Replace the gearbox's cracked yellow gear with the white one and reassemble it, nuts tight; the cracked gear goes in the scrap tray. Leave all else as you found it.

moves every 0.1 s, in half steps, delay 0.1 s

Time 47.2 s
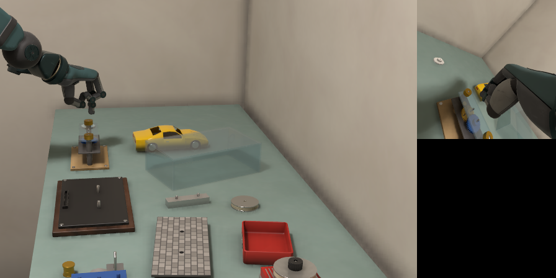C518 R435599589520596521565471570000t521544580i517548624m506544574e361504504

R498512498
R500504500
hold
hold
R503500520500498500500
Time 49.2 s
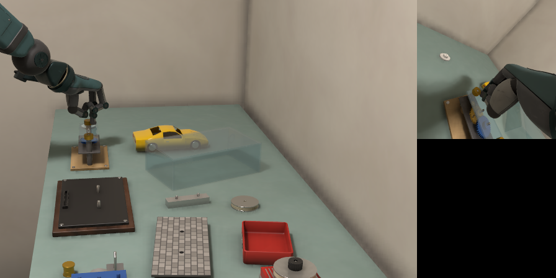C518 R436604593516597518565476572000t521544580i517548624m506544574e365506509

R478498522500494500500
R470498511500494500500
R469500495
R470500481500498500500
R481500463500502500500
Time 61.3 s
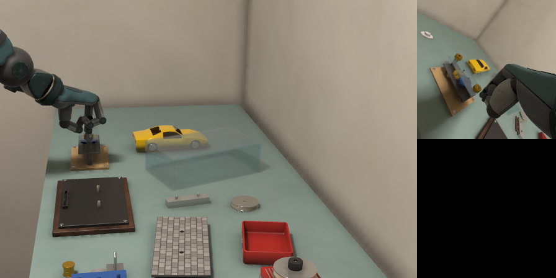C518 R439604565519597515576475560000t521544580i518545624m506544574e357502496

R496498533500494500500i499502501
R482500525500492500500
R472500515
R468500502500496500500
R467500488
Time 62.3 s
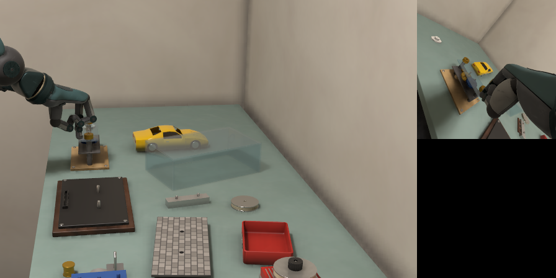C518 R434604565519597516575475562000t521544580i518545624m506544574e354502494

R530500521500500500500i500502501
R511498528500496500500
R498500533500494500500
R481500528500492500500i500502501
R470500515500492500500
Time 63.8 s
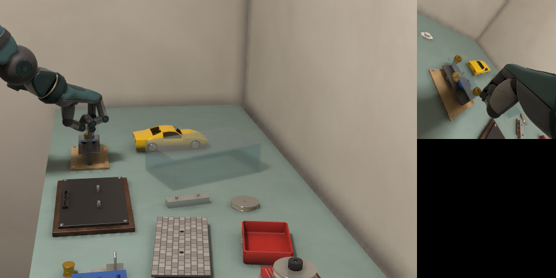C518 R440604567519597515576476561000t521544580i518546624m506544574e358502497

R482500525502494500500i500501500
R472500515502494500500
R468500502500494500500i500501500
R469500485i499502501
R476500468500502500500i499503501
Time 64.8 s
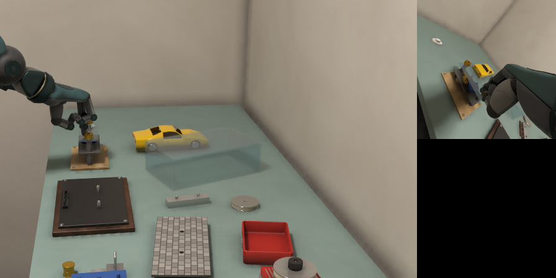C518 R434604569519597516574475562000t521544580i521557627m506544574e355502495

R503500491i497487495
Ri499490496
Ri501494498
Ri500499500
R502498498i499502501
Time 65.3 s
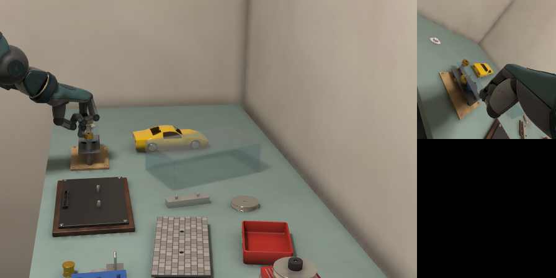C518 R434604568518597517574475562000t521544580i518542622m506544574e355502495

R498486500i499503501
R502472500i499506502
R514474487500504498500i500502501
R524484477500506498500
R524498475500508498500i500502501
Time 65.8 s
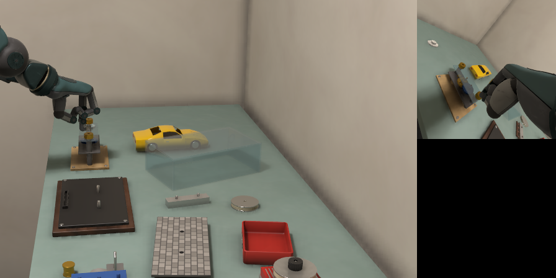C518 R435599567519597517575475561000t521544580i518546624m506544574e353502493

R519504480
R510504488498502500500
R505502495
R502500498500500500500
R500500500
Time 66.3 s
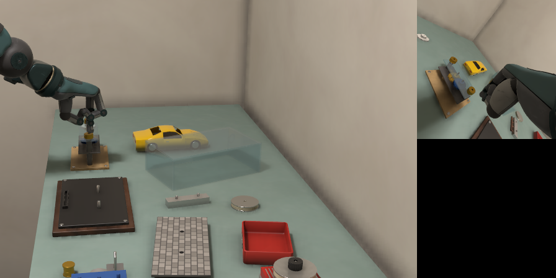C518 R439599563520597515577475559000t521544580i518547624m506544574e353502493

R500502500
R500510500
R500518500
R500520500
R500516500
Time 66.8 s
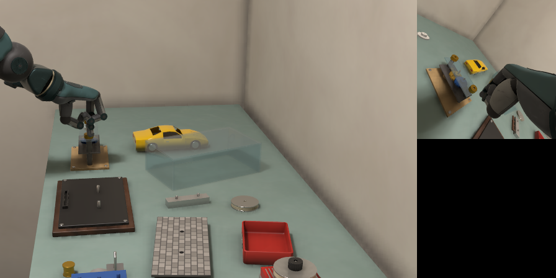C518 R439602563520597515577475559000t521544580i518547624m506544574e355502494

hold
R500502500
hold
hold
R505500517500498500500
R510500535500496500500
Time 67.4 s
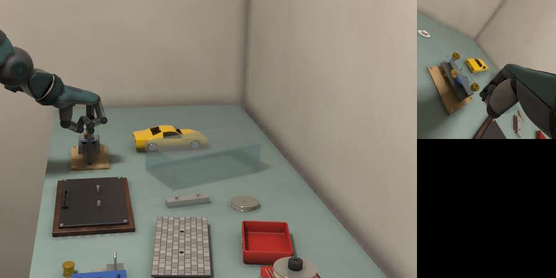C518 R439604564520597515577475559000t521544580i518547624m506544574e356502495

R507500539500494500500
R496498533500494500500
R480498526500492500500
R473500517500494500500
R468500502500496500500i499499500
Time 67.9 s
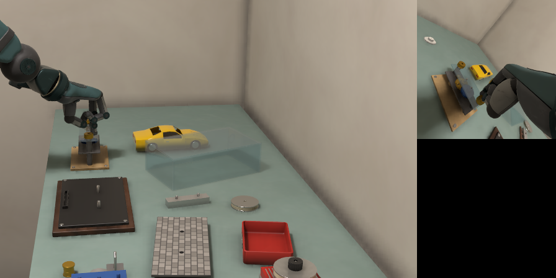C518 R438604572519597516573475563000t521544580i517549625m506544574e359503499

R467500486
R476500468500502500500i500497499
R490500455500506500500i500497499
R520500464500510500500i500497499
R541500489500508500500i500499500
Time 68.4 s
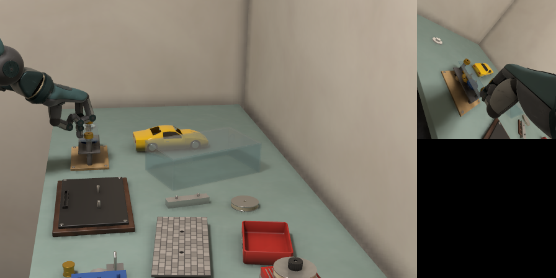C518 R433603566520597516574474562000t521544580i517547624m506544574e354502494

R542502509i500501500
R530498521
R513498530500496500500i500502501
R498498533500494500500i500503501
R482500525500494500500i499503501
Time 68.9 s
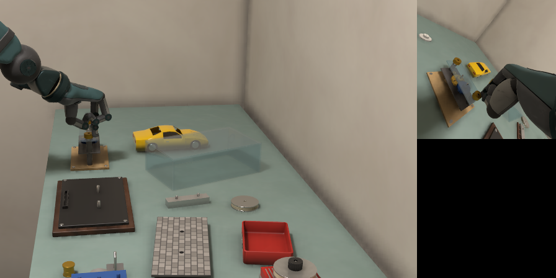C518 R441604570519597516575475561000t521544580i517548625m506544574e359503498

R472498515502494500500i500501500
R468500502500494500500i500499500
R467500488i500499500
R476500468500502500500i500499500
R490500455500508500500
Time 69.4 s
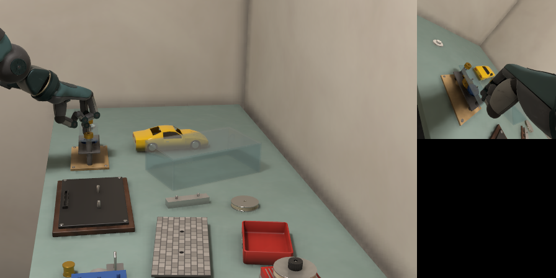C518 R433603571519597517572475565000t521544580i517553626m506544574e356502497

R520500462500510500500i500495498
R542500486500508500500i500496499
R543502511i500498499
R530498523
R515498530500496500500i499505502
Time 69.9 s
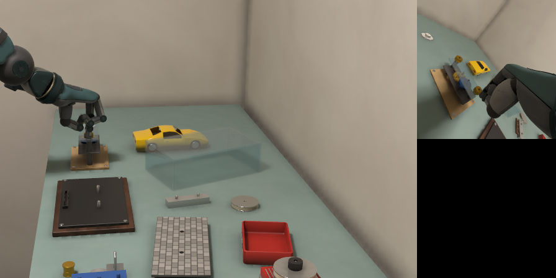C518 R439603566520597516576475560000t521544580i518543622m506544574e356502496

R500500533500494500500
R482502525500494500500i500502501
R474498515502494500500i500499500
R470498501
R467500488500498500500i500497499
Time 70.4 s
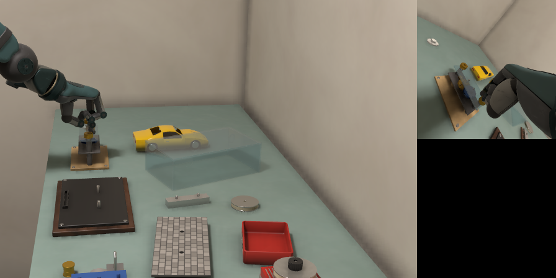C518 R437603572519597517573475564000t521544580i517550625m506544574e358503498

R476502468500502500500
R490500455500506500500
R520500462500510500500i500499500
R543500478498510500500i500501500
R537502489498508500500
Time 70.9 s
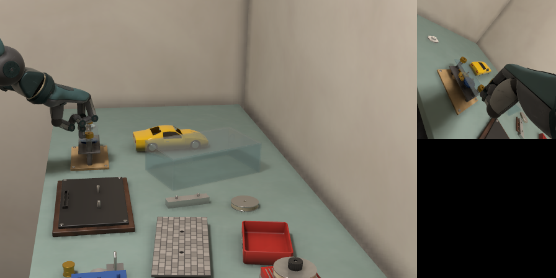C518 R436603564520597516576474560000t521544580i517547624m506544574e354502494

R515500495i500501500
hold
hold
R504484501496504513500
R505470503492510526500i500502501
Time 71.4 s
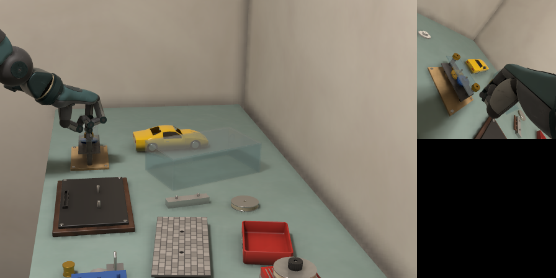C518 R439603564519597515577476559000t521544580i518545624m506544574e356502495

R502472512495514529500
R498480521501514526500
R495486527502514524500
R494488525502514522500
R497494517502510514500
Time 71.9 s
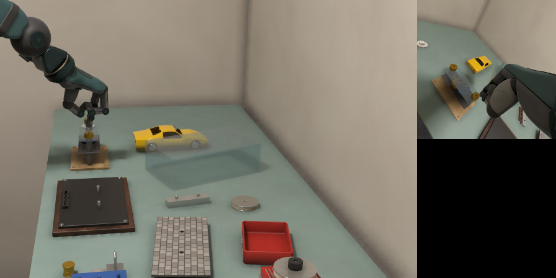C518 R438597568496599513587497549000t521544580i518547624m506544574e357502496

hold
R500500502500500500500
hold
R500500500i499501500
Rt500500508i498509503
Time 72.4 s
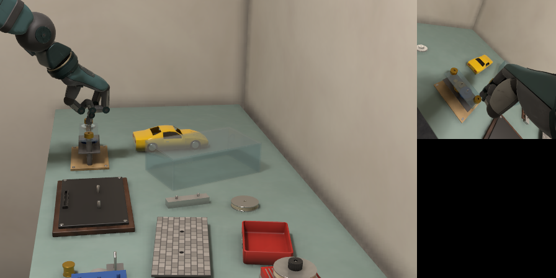C518 R438597570492599513589501546000t521544580i518547624m506544574e358502497

Rt498492529i497528504
Rt495467543i496545503
Rt495449534i499545499
Rt497454516i501537495
Rt499471501i501521495
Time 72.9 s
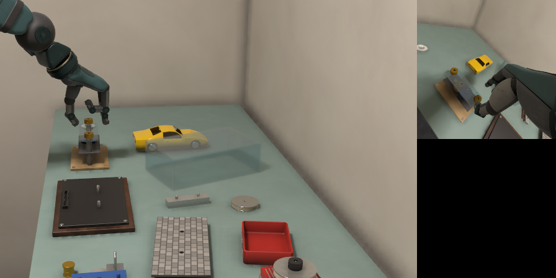C518 R438597570493599513589500546044t516508625i514591628m506544574e358502497

Rt500487498
hold
Ri500503499
hold
hold
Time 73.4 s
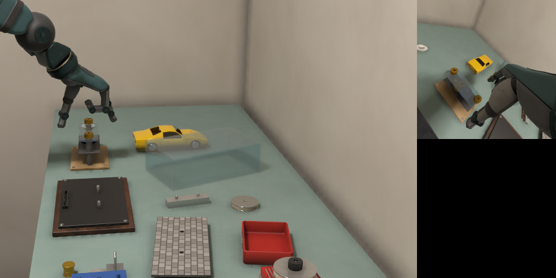C518 R438597570493599513589500546070t516488623i515604624m506544574e358502497

hold
R500502500t500517501i500488501
hold
R500502500t499515501i500487501
R500502500t499513500i500488500
R500504500t500515500i500487500
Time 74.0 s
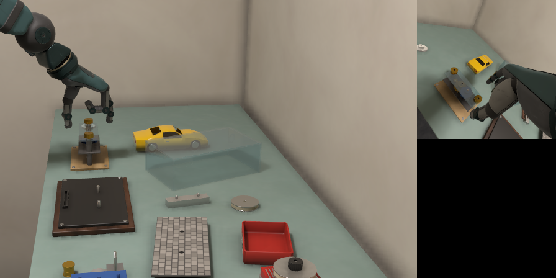C518 R438597570493599513589500546049t516504624i515593625m506544574e358502497

R500504500t500514500i500489500
R500504500t500511500i500488500
R500504500t500509500i500488500
R500506500t500499500i500497500
R500508500t501511498i501488498m500500498
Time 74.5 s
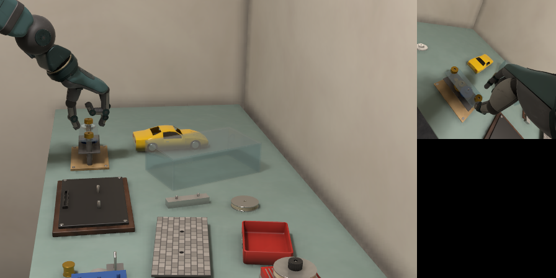C518 R438598570493599513589500546022t515522624i515574626m506544574e358503498

R500508500t500500499i500497500m500500501
R500506500t501513497i501486497m500500499
R500506500t499499501i499501501m500500501
R500506502t501508499i501492498m500500499
R500506502t499495501i499504501m500500501
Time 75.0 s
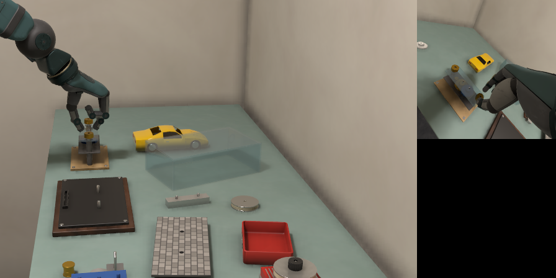C518 R438600569493599513589500546008t516530623i516563624m506543573e359503498

R500506500i499504501
R500508498t499495501
R500508500
R500506500
R500506500
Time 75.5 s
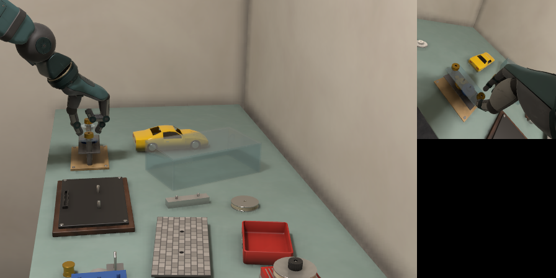C518 R438602570493599513589500546015t515526624i515568626m506543574e360503499

R500506500
R500506500
hold
hold
hold
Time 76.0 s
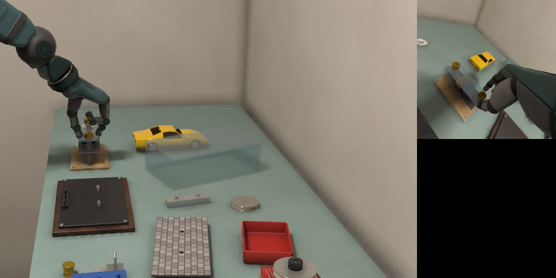C518 R438603570493599513589500546015t515526624i515568626m506543574e361503500

Rt500505500i500494500
hold
Rt500505500i500494500
Rt500504500i501493500
Rt501500500i500497499
Rt501504499i501494498m500500499
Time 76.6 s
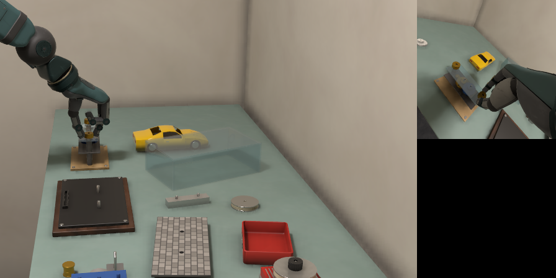C518 R438603570493599513589500546008t515530625i515562626m506543574e361503499

Rt501508498i502492497m500500497
Ri501493498
Rt500509498i501492498m500500497
Rm500500497
Rm500500497
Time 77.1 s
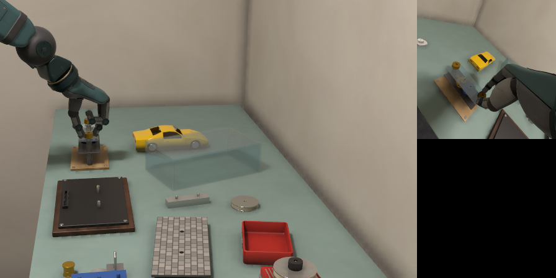C518 R438603570493599513589500546007t515530624i516560626m506544571e361503499

Rm500500497
hold
R500496500m500500497
R500492500
R500488500
R500484500m500500497
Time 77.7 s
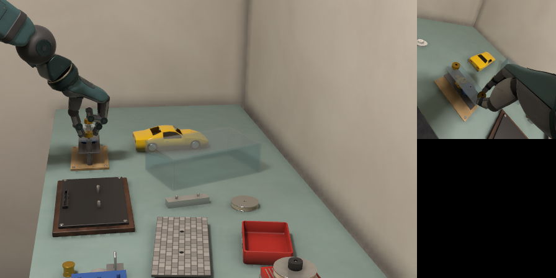C518 R438602570493599513589500546007t515530624i516560626m506544566e360503499

R504480509500498500500
R511476527500496500500
R523480551500494500500m500501498
R531486574500492500500
R536494587500492500500
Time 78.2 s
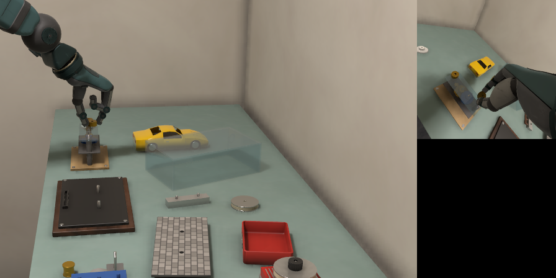C518 R440597575492599513587500549007t515530624i516560626m506544563e362503501

R532500592500492500500
R529508592502490500500
R527514595502490500500
R525520593502492500500
R522524592502492500500
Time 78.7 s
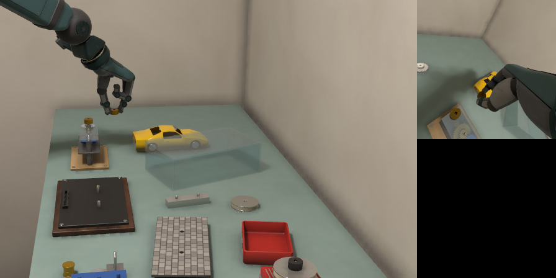C518 R449598599491599512583501556008t515530624i516560626m506545562e375511516

R518534590502492500500
R515544587502492498500
R511554575502492498500
R508562557
R505560540502498500500
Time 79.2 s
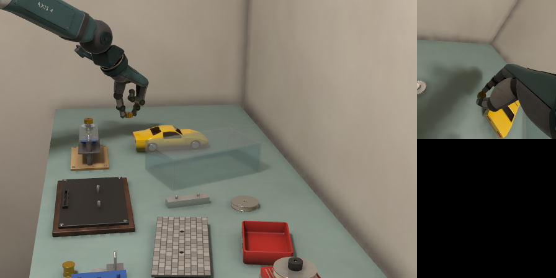C518 R454608622490599511578501562008t515530624i516560626m506545562e385524533

R502552522502498500500
R499536508
R500522500
R500512500
hold
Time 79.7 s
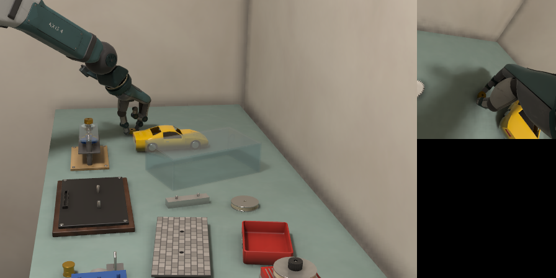C518 R454620628490599511578500563008t515530624i516560626m506545562e389531539

hold
Rt500506498i501494498
Rt500502500i500498500
Rt500499500i500501500
Rt500497500i500503500
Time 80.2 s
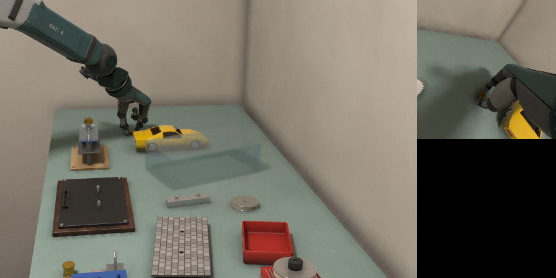C518 R454621628490599512578500563009t515530625i515561626m506545562e389531539

Rt500495500i500505500
Rt500494500i500508500m500499505
Ri499507500m500499504
Ri499506499m500499508
R500498500t500499500m500500505
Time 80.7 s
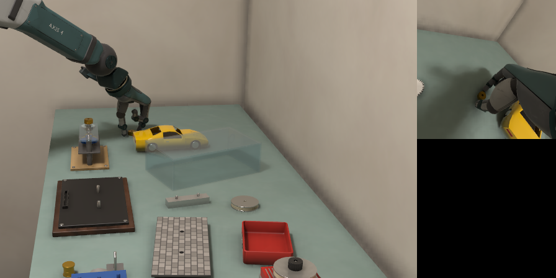C518 R454621628490599512578500563018t515524625i515569626m506544566e389531539

R500492500i500500499m500500503
R500482498t500501500i500498500m500500502
R497466494t500502500i500497501m500500502
R491452485
R480442469t500502500m500500502
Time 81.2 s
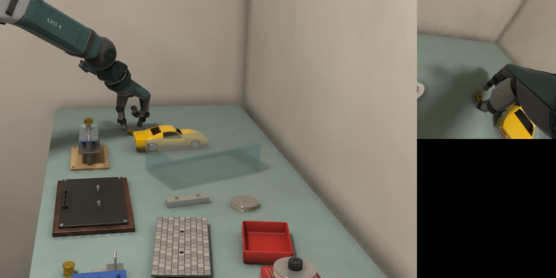C518 R454615627490599512578500563017t515524625i515569626m507543571e388529538

R469438453m500500502
R461444440498502500500
R456454435
R453464431
R451472427500502500500
